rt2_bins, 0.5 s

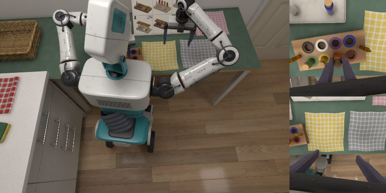R 356 -285 217, 0 0 -100, 0 -100 0, 128. L 340 23 67, 0 0 -100, 30 -95 0, 25. Base. Camera -346 -195 1002, 40 6 -92, 12 -99 -2

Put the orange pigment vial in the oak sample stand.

0 128 128 128 128 128 128 0 128 128 118 128 128 128 220 128 128 128
